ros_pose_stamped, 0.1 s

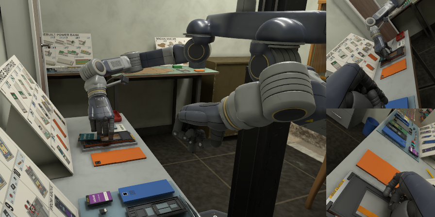R 474 -55 18, -6 1 -100, 0 100 1, 33, tips 15 14 108, 16 79 110, 6 44 74, -10 41 66, -21 39 59. L 365 314 139, 12 -32 -94, -33 88 -34, 0, tips 21 -44 80, 17 -48 124, 6 -44 75, -10 -40 66, -22 -39 60. Base. Camera 611 757 380, -36 -88 -30, -93 36 3
right_pose: {position: {x: 0.4740, y: -0.0550, z: 0.0184}, orientation: {x: 0.000, y: -1.000, z: -0.003, w: 0.030}}
right_gripper: {position: 0.0326}
right_thumb: {thumb_x: 0.0152, thumb_y: 0.0135, thumb_z: 0.1085}
right_index: {index_x: 0.0155, index_y: 0.0786, index_z: 0.1096}
right_middle: {middle_x: 0.0061, middle_y: 0.0436, middle_z: 0.0740}
right_ring: {ring_x: -0.0096, ring_y: 0.0407, ring_z: 0.0656}
right_little: {little_x: -0.0214, little_y: 0.0388, little_z: 0.0595}
left_pose: {position: {x: 0.3650, y: 0.3139, z: 0.1390}, orientation: {x: -0.175, y: 0.969, z: -0.169, w: 0.034}}
left_gripper: {position: 0.0000}
left_thumb: {thumb_x: 0.0213, thumb_y: -0.0439, thumb_z: 0.0805}
left_index: {index_x: 0.0172, index_y: -0.0476, index_z: 0.1244}
left_middle: {middle_x: 0.0060, middle_y: -0.0435, middle_z: 0.0747}
left_ring: {ring_x: -0.0102, ring_y: -0.0402, ring_z: 0.0660}
left_little: {little_x: -0.0223, little_y: -0.0387, little_z: 0.0599}
base: {forward: 0.0000, left: 0.0000, turn_left: 0.000}

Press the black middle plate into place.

right_pose: {position: {x: 0.4742, y: -0.0558, z: 0.0101}, orientation: {x: 0.001, y: -0.999, z: -0.004, w: 0.034}}
right_gripper: {position: 0.0345}
right_thumb: {thumb_x: 0.0147, thumb_y: 0.0131, thumb_z: 0.1108}
right_index: {index_x: 0.0145, index_y: 0.0826, index_z: 0.1116}
right_middle: {middle_x: 0.0061, middle_y: 0.0435, middle_z: 0.0739}
right_ring: {ring_x: -0.0096, ring_y: 0.0408, ring_z: 0.0654}
right_little: {little_x: -0.0208, little_y: 0.0387, little_z: 0.0587}
left_pose: {position: {x: 0.3666, y: 0.3139, z: 0.1387}, orientation: {x: -0.175, y: 0.969, z: -0.169, w: 0.033}}
left_thumb: {thumb_x: 0.0213, thumb_y: -0.0440, thumb_z: 0.0805}
left_index: {index_x: 0.0167, index_y: -0.0477, index_z: 0.1244}
left_middle: {middle_x: 0.0060, middle_y: -0.0435, middle_z: 0.0746}
left_ring: {ring_x: -0.0103, ring_y: -0.0395, ring_z: 0.0665}
left_little: {little_x: -0.0226, little_y: -0.0381, little_z: 0.0604}
